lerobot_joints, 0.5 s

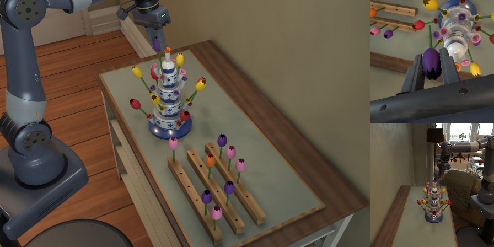R joints 8 20 70 -12 86 -9, 496 -111 413, 4 -21 -98, 0 98 -21, 24. Torso joints 549. Base. Camera -223 -837 1075, 54 47 -70, 65 -76 0
{"j1.pos": 8.5, "j2.pos": 19.6, "j3.pos": 69.7, "j4.pos": -11.9, "j5.pos": 86.3, "j6.pos": -8.7, "grip.pos": 22, "t1.pos": 548.7, "forward.pos": 0.0, "left.pos": 0.0, "turn_left.pos": 0.0}

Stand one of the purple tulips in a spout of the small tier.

{"j1.pos": -6.5, "j2.pos": 31.1, "j3.pos": 50.8, "j4.pos": -18.2, "j5.pos": 99.7, "j6.pos": 2.8, "grip.pos": 20, "t1.pos": 548.6, "forward.pos": 0.1, "left.pos": 0.2, "turn_left.pos": 0.0}
